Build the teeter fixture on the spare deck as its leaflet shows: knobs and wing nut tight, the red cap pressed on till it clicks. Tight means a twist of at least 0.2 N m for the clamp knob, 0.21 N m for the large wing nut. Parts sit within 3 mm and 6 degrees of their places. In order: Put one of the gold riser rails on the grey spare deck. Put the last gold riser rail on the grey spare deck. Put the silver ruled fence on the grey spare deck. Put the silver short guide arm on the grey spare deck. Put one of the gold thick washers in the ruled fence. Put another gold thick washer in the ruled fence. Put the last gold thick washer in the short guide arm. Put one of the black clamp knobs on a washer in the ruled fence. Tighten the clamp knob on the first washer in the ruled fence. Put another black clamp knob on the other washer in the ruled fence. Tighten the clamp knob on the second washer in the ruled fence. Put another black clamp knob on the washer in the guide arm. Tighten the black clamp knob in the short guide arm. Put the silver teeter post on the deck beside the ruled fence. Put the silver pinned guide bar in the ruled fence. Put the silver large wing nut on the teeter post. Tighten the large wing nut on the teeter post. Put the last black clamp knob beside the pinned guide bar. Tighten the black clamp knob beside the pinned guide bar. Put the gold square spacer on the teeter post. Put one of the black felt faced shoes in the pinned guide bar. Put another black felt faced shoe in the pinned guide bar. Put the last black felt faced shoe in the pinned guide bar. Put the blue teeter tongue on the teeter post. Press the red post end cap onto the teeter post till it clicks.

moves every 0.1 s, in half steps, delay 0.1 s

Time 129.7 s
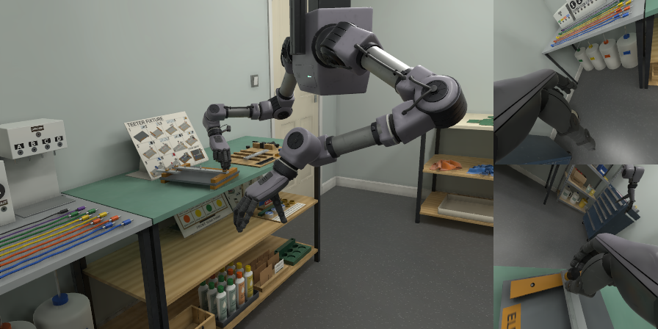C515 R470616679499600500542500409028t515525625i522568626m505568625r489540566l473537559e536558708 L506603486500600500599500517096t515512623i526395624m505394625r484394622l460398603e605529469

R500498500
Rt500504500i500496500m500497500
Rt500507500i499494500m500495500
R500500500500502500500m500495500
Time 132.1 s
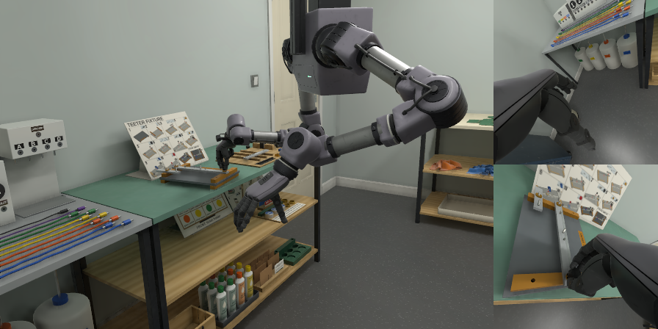C515 R469617679499600499458501591017t514530624i522562625m505563625r488542556l472539551e563580662 L506603486500600500599500517096t515512623i526395624m505394625r484394622l460398603e605529469

R499498502503558499500
R500498500501526498500
R500498500501508498500
hold
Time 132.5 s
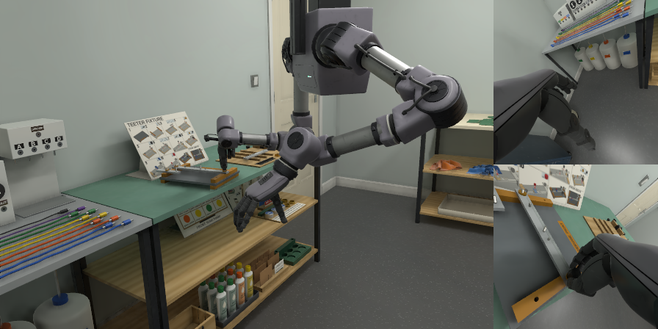C515 R469617679500600500491500600017t514530624i522562625m505564625r488542556l472539551e552582655 L506603487500600500599500517096t515512623i526395624m505394625r484394622l460398603e605529469

hold
hold
R500500500500498500500t503510498i500496499m500496498r500501500l500501500
Rt501503500i500499500m500499500
R499500502500496500500t500499500i500501500m500501500r500499500l500499500
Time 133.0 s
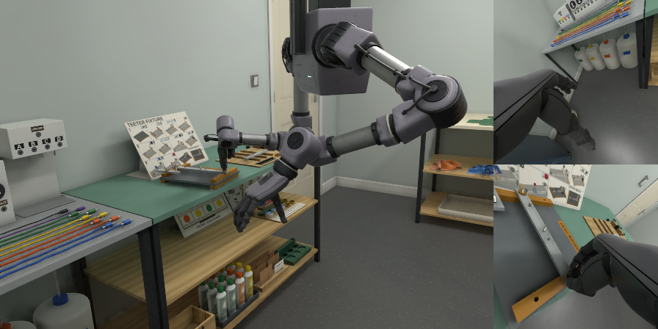C515 R469617679500600500491500600018t514530624i522562625m505564625r488542556l472540551e552582654 L506603487500600500599500517096t515512623i526395624m505394625r484394622l460398603e605529469

R499500502500490500500r500499500l500499500
R500500500500464500500i500501500m500501500
R501500498500436500500t500500499i500501500m500501500
R503500499500412500500t500498500i500503500m500503500
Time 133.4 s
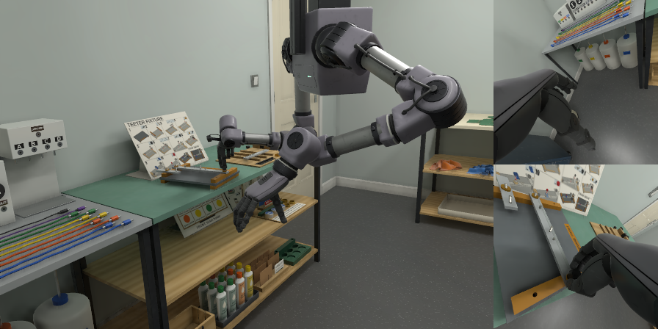C515 R469617679500600500472500596021t514528624i522563625m505565625r488542556l473539551e555582656 L506603486500600500599500517096t515512623i526395624m505394625r484394622l460398603e605529469

R503500499500396500500m500502500
R504500500500388500500
R503498499499388502500i500502500m500501500r500499504l500499503
R502498501497388501500r500499505l500499505
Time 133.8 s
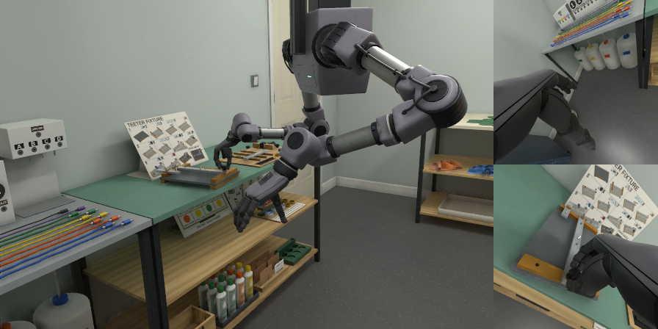C515 R469617679501600501413500549025t514526624i522566625m505567625r488542556l473539551e570576672 L506603486500600500599500517096t515512623i526395624m505394625r484394622l460398603e605529469

R503498499497388501500t501499500r500499506
R504498500497386501500i500501500r500499506l500500505
R504500500496388498500
R501500503496394498500r500500503
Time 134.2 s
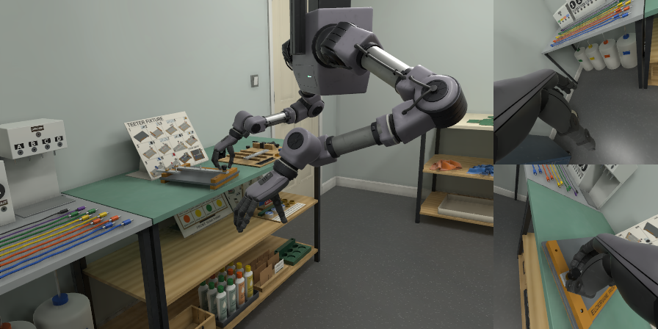C515 R470617678500600502405501469027t515525624i522568625m505568625r489540563l473538557e571556707 L506603487500600500599500517096t515512623i526395624m505394625r484394622l460398603e605529469

R498500504498402499500r500500502l500500501
R500500504498406499500
R501498503498406499500
R499496502498406499500
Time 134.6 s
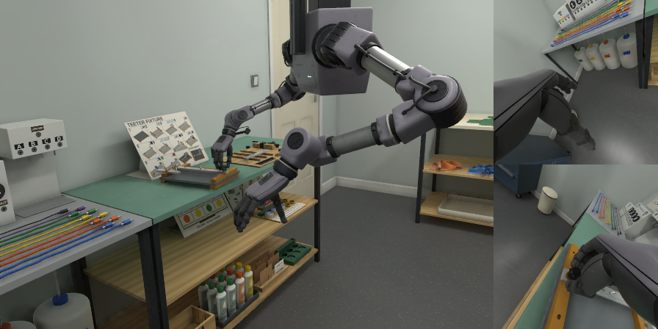C515 R470617679500600502449501414027t515525624i522568625m505568625r489540566l473538559e554539724 L506603487500600500599500517096t515512623i526395624m505394625r484394622l460398603e605529469

R498496499496398498500
R500498500497396497500
R500498500499408497500
R500498500501432498500
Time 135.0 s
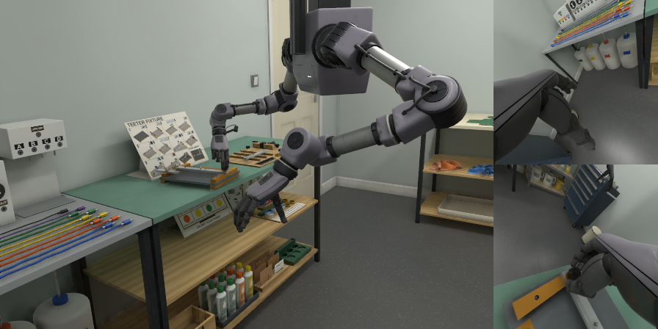C515 R470617679499600500520500402027t515525624i522568625m505568625r489540566l473538559e542551716 L506603486500600500599500517096t515512623i526395624m505394625r484394622l460398603e605529469

R500500500501464498500
hold
R500500500501498498500
hold
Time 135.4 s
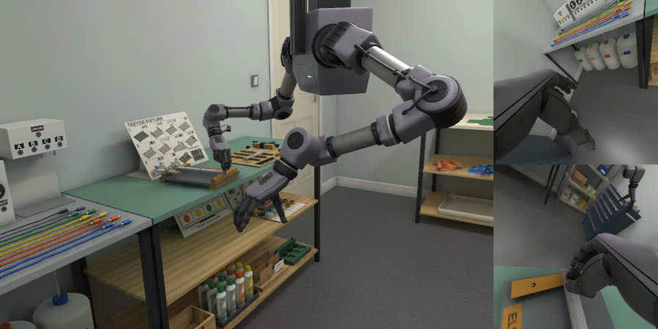C515 R470617679499600500542500409027t515525624i522568625m505568625r489540566l473538559e536558708 L506603487500600500599500517096t515512623i526395624m505394625r484394622l460398603e605529469

hold
Rt500501500i500499500m500498500
R500500500500502500500t500504500i500497500m500496500
R500500500500506500500m500496500
R502500501500512500500t500504500i500497500m500496500
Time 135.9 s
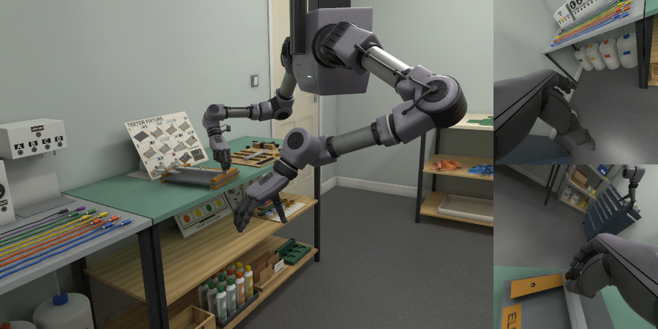C515 R470616679500600500541500409025t515526624i522567625m505566625r489540566l473538559e536558708 L506603487500600500599500517096t515512623i526395624m505394625r484394622l460398603e605529469

R502500501500536500500t500498500i500497500
R501500498500566500500t500502500i500501500m500499500
R503500499500590500500t501507499i500499500m500498499r500500498l500500499
R500502500500604500500t501513497i500497499m500495498r500500497l500500497
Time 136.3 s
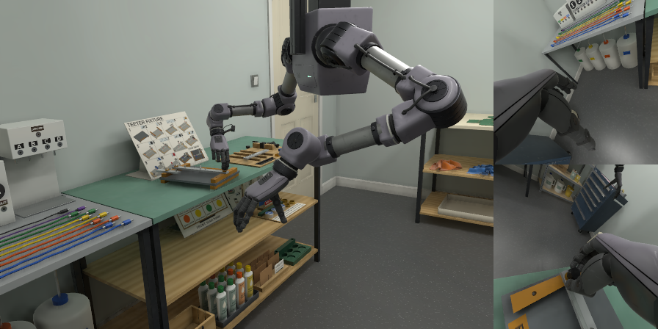C515 R470617679500600501515501401022t515527624i522564625m505564625r489540566l473538559e541552714 L506603486500600500599500517096t515512623i526395624m505394625r484394622l460398603e605529469

R500502500499606502500t501513496i500495498m500493497
R501500498499598502500t501512497i499493499m500491497r500500497
R500500496498592504500i499493499r500500497l500500498
R500500496498594504500m500491497l500500498
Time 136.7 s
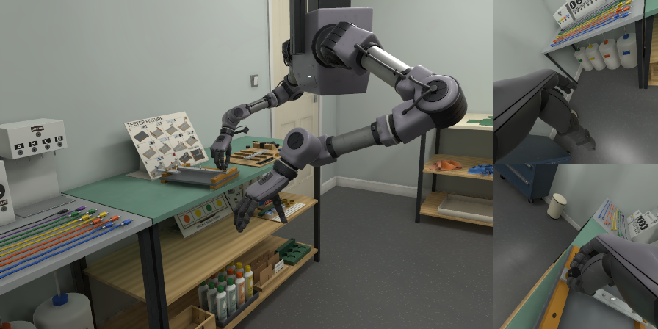C515 R470617679501600501444502417018t515531624i522564625m505564625r489540563l473538556e553538724 L506603487500600500599500517096t515512623i526395624m505394625r484394622l460398603e605529469

R499500497499594502500i500495498r500500497l500500498
R499500497501604503500t502513496l500501498
R497500497501610503500r500501497l500501498
R496500498502612501500
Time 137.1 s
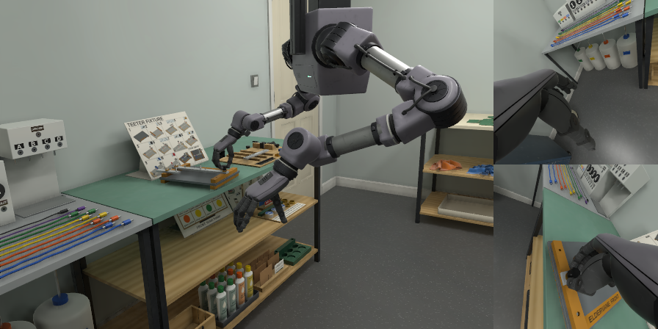C515 R470617679501600500403501474018t514530624i522563625m505564625r489540559l473538554e569553711 L506603487500600500599500517096t515512623i526395624m505394625r484394622l460398603e605529469

R496500500502614501500
R496500500502612501500r500501499l500501498
R497500501503612499500
R497500501503614499500
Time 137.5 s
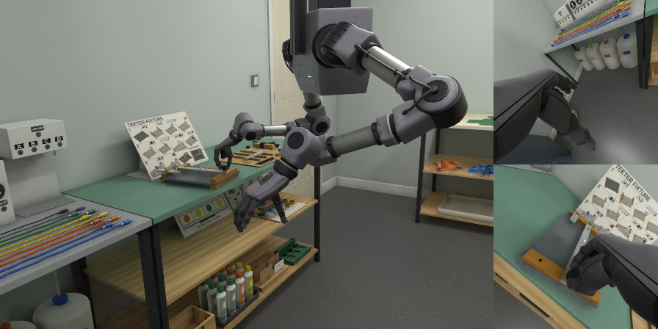C515 R470617679500600499415500553018t515530624i522563624m505563625r488541557l472539552e572575677 L506603486500600500599500517096t515512623i526395624m505394625r484394622l460398603e605529469

R497500501503606499500r500501499
R498500499503590499500
R498498499503568499500
R498498499501536498500
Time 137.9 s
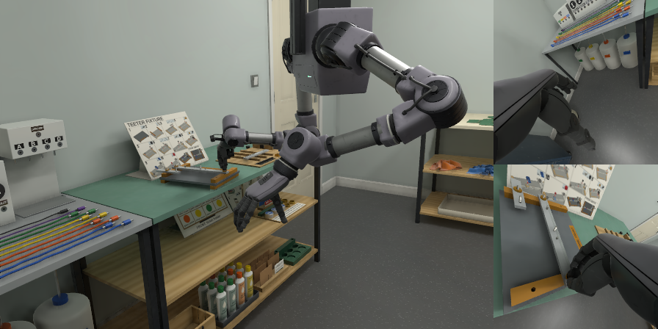C515 R469617679500600499476500597018t514530624i522563624m505563625r488542556l472540551e557582657 L506603486500600500599500517096t515512623i526395624m505394625r484394622l460398603e605529469

R498500499501512498500
hold
hold
R500498500500498500500t502508498i500497499m500495498
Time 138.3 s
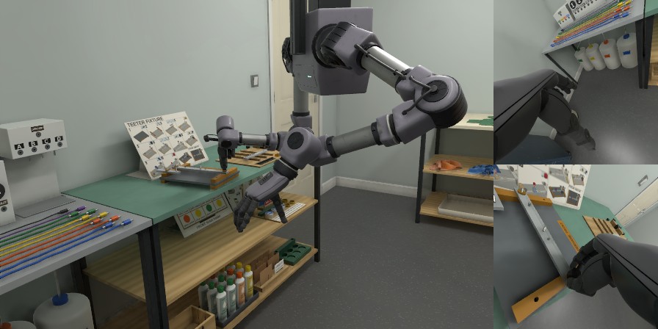C515 R469617679500600500492500600018t514530624i522563624m505564625r488542556l472540551e552582654 L506603487500600500599500517096t515512623i526395624m505394625r484394622l460398603e605529469

Rt500502500i500499500m500499500
R498500499500496500500t500499500i500501500m500501500
R498500499500490500500
R500500500500464500500t500499500i500501500m500501500
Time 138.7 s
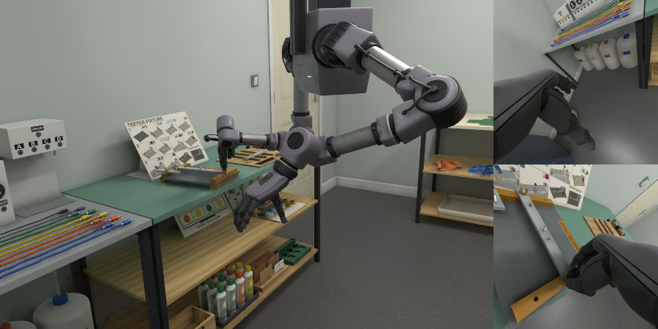C515 R469617679500600500490500599020t514529624i522563625m505565626r488542556l472540551e552582655 L506603487500600500599500517096t515512623i526395624m505394625r484394622l460398603e605529469

R500500500500436500500t500499500i500501500
R503500499500412500500t500497500i500502500m500502500
R503500499500396500500i500501500
R504500500499388502500
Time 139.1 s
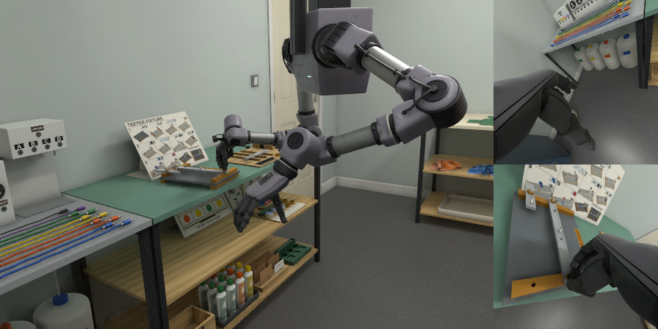C515 R469617679501600500449500586023t514527624i522565625m505566626r488542556l472540551e562580661 L506603486500600500599500517096t515512623i526395624m505394625r484394622l460398603e605529469

R504500500499388502500i500501500m500502500r500499503l500499503
R503498499497388501500t501500500i500502500r500498506l500499504
R503498499497388501500r500498508l500499505
R504498502498386499500i500502500l500499505
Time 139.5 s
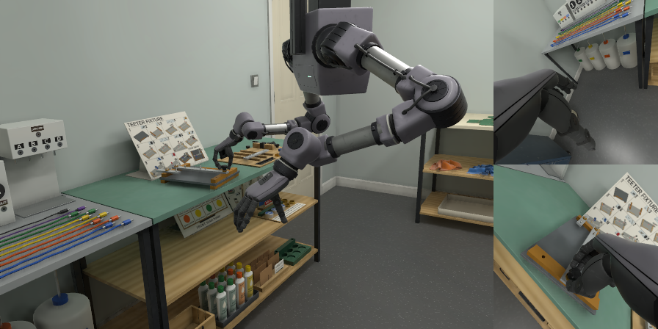C515 R470617678500600501402500521026t514526624i522566625m505568626r488541559l473539553e573568689 L506603486500600500599500517096t515512623i526395624m505394625r484394622l460398603e605529469

R504500502498388499500r500500504l500499504
R502500501496396500500l500499503
R501500503496402498500
R500500504498408499500r500500501l500500501
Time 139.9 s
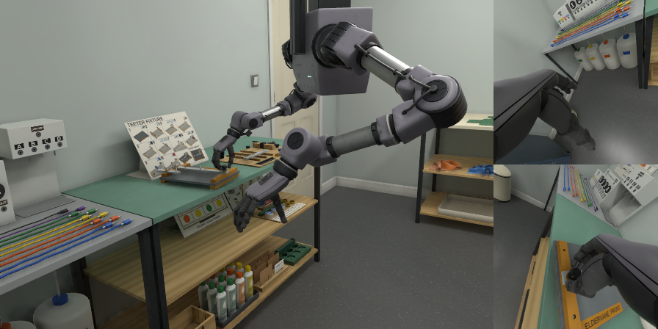C515 R470617678500600501418501443028t515526624i522568625m505569626r489540565l473538558e562545719 L506603487500600500599500517096t515512623i526395624m505394625r484394622l460398603e605529469

R498498504498406499500l500500501
R499498502498404499500
R500496500498396499500
R500498500499396497500
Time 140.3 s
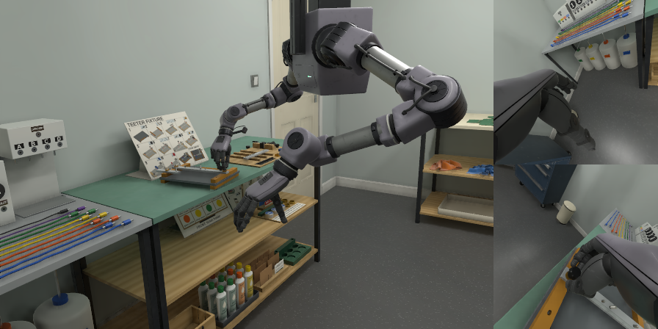C515 R470617679499600501474501404028t515526624i522568625m505569626r489540566l473538559e548542722 L506603487500600500599500517096t515512623i526395624m505394625r484394622l460398603e605529469

R500498500499410497500
R498498499499432497500
R500500500502464496500
R502500501
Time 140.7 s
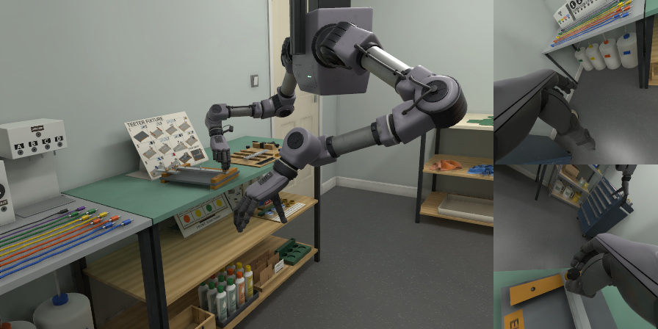C515 R470617679499600499537500407028t515526624i522568625m505569626r489540566l473538560e537557709 L506603486500600500599500517096t515512623i526395624m505394625r484394622l460398603e605529469

R502500501501498498500
hold
hold
hold
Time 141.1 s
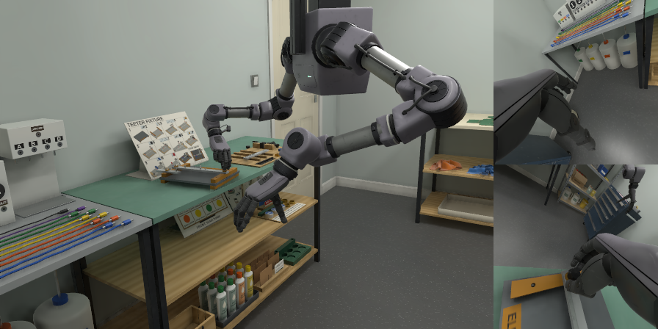C515 R470617679500600500542500409028t515526624i522568625m505569626r489540566l473538560e536558707 L506603487500600500599500517096t515512623i526395624m505394625r484394622l460398603e605529469

R500500500500502500500i500502500m500498499
Rt500504500i500498500m500495499
R500500500500504500500i500497501m500494500
R500500500500512500500t500504500i500497501
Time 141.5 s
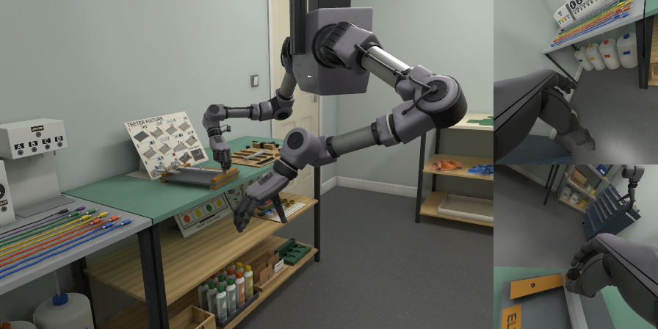C515 R470617679500600500541500409026t515526624i522569625m505567625r489540566l473538560e536558707 L506603487500600500599500517096t515512623i526395624m505394625r484394622l460398603e605529469

R502500501500538500500t500499500i500497500m500497500
R502500501500566500500t500502499i500499499m500499499
R502500501500590500500t501508498i500497499m500496498r500500499l500500499
R500502500502604501500t501513497i500495499m500493497r500500497l500500497
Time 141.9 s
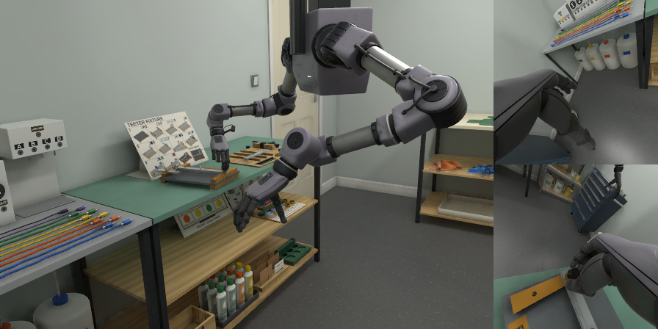C515 R470617679500600500515500401022t515527624i522565625m505564626r489540566l473538560e541552714 L506603486500600500599500517096t515512623i526395624m505394625r484394622l460398603e605529469

R501502498499602502500t502514497i500494499m500492497
R501500498499596502500t502512497r500500497
R500500496499592502500r500500497l500500498
R500500496498592504500i499493498l500500498
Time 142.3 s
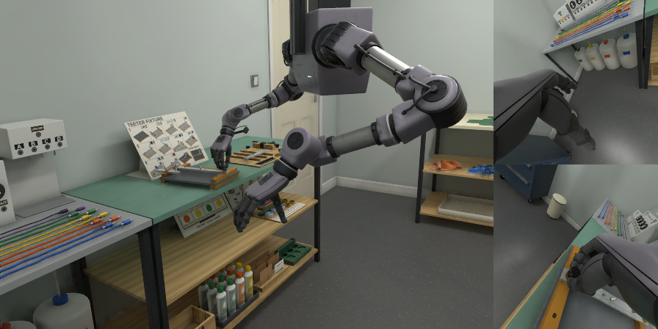C515 R470617679501600501444502417018t515531624i522565625m505563625r489540563l473538557e553539724 L506603487500600500599500517096t515512623i526395624m505394625r484394622l460398603e605529469

R500500496498594504500r500500497l500500498
R500500496501602503500r500501497l500500498
R497500497502610501500
R496500498502612501500i500494498r500501497l500501498
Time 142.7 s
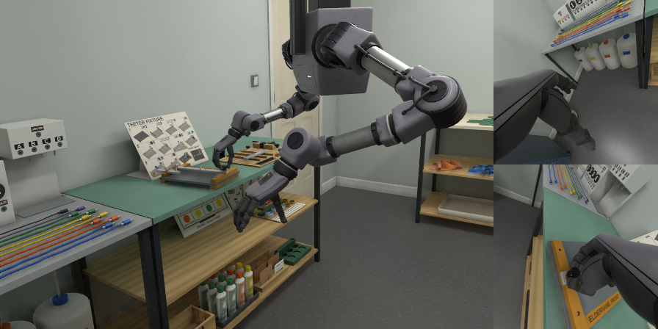C515 R470617679501600500403501474018t515530624i522564625m505563625r489541559l473538554e569553711 L506603487500600500599500517096t515512623i526395624m505394625r484394622l460398603e605529469

R496500498502614501500
R496500498502612501500
R496500498502614501500r500501499l500501498
R496500500503612499500
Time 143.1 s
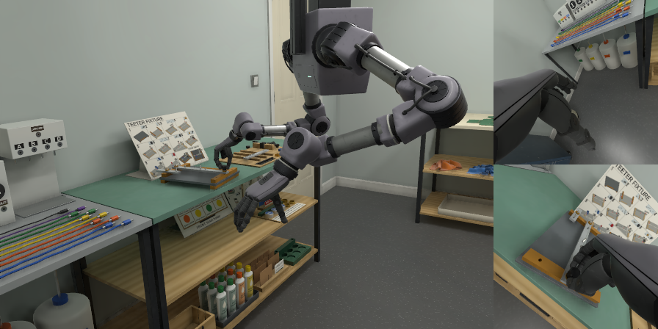C515 R470617679500600499416501554018t515530624i522563625m505563625r488542557l473539553e571575676 L506603487500600500599500517096t515512623i526395624m505394625r484394622l460398603e605529469

R497500501503606499500
R498500499503592499500
R498498499503568499500
R498498499501536498500
